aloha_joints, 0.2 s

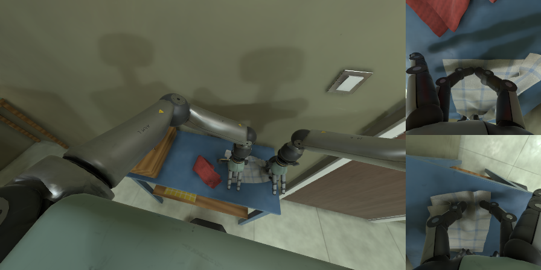R joints 88 41 -124 96 -55 -6 -57, 494 -267 18, 0 0 -100, -94 -34 0, 22, tips 0 -21 145, 23 103 129, 0 19 146, -23 102 129. L joints 81 -5 -116 76 -63 -3 0, 463 -71 14, 0 0 -100, 99 14 0, 0, tips 0 11 141, 23 -93 137, 0 -5 142, -23 -97 134. Torso joints 788. Base. Camera 128 16 728, 60 14 -78, 23 -97 0
[1.410, -0.091, -2.027, 1.322, -1.101, -0.050, 0.004, 0.00, 0.000, 0.011, 0.141, 0.023, -0.093, 0.137, 0.000, -0.005, 0.142, -0.023, -0.097, 0.134, 1.529, 0.723, -2.162, 1.678, -0.954, -0.099, -0.988, 0.18, 0.000, -0.021, 0.145, 0.023, 0.103, 0.129, 0.000, 0.019, 0.146, -0.023, 0.102, 0.129, 0.788, 0.000, 0.000, 0.000]

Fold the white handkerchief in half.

[1.408, -0.092, -2.029, 1.314, -1.099, -0.045, -0.002, 0.05, 0.000, 0.014, 0.145, 0.023, -0.103, 0.129, 0.000, -0.009, 0.147, -0.023, -0.103, 0.129, 1.524, 0.720, -2.163, 1.671, -0.952, -0.096, -0.991, 0.12, 0.000, -0.017, 0.145, 0.023, 0.103, 0.130, 0.000, 0.015, 0.146, -0.023, 0.103, 0.129, 0.787, 0.000, 0.000, 0.000]
